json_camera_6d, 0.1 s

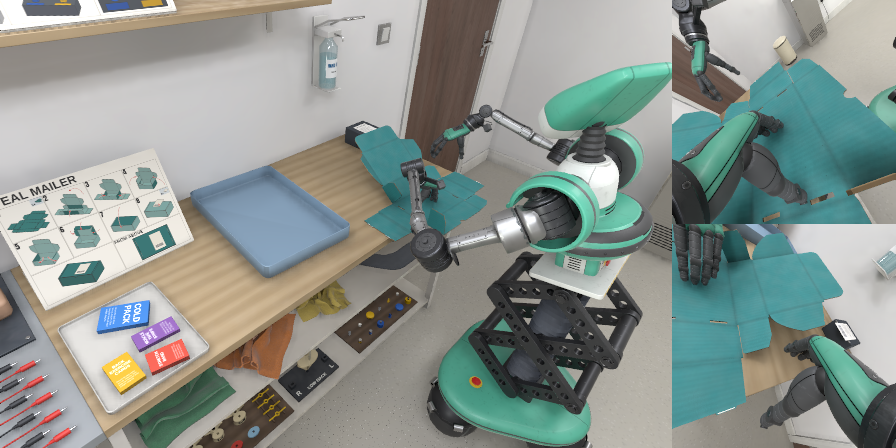R 460 -282 1721, -10 79 60, -99 -5 -10, 96, tips 16 -12 123, 22 105 124, 4 107 126, -13 107 122, -28 104 102. L 323 -67 1512, -3 78 63, -69 44 -57, 96, tips 15 12 123, 21 -106 124, 4 -107 126, -13 -107 122, -28 -104 102. Base. Camera 1643, 5 -79 -61
{"right": {"position": [0.460, -0.282, 1.721], "rotation": [0.044, 0.606, -0.795, -0.994, -0.054, -0.096], "gripper": 0.096, "thumb": [0.016, -0.012, 0.123], "index": [0.022, 0.105, 0.124], "middle": [0.004, 0.107, 0.126], "ring": [-0.013, 0.107, 0.122], "little": [-0.028, 0.104, 0.102]}, "left": {"position": [0.323, -0.067, 1.512], "rotation": [0.721, 0.450, -0.527, -0.693, 0.438, -0.573], "gripper": 0.096, "thumb": [0.015, 0.012, 0.123], "index": [0.021, -0.106, 0.124], "middle": [0.004, -0.107, 0.126], "ring": [-0.013, -0.107, 0.122], "little": [-0.028, -0.104, 0.102]}, "base": [0.000, 0.000, 0.000]}

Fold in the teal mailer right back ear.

{"right": {"position": [0.459, -0.280, 1.722], "rotation": [0.044, 0.604, -0.796, -0.994, -0.051, -0.094], "gripper": 0.096, "thumb": [0.016, -0.012, 0.123], "index": [0.022, 0.105, 0.125], "middle": [0.004, 0.107, 0.126], "ring": [-0.013, 0.107, 0.122], "little": [-0.028, 0.104, 0.102]}, "left": {"position": [0.323, -0.056, 1.520], "rotation": [0.724, 0.436, -0.535, -0.689, 0.421, -0.589], "gripper": 0.096, "thumb": [0.016, 0.008, 0.123], "index": [0.021, -0.106, 0.124], "middle": [0.002, -0.109, 0.127], "ring": [-0.013, -0.107, 0.122], "little": [-0.028, -0.104, 0.102]}, "base": [0.000, 0.000, 0.000]}
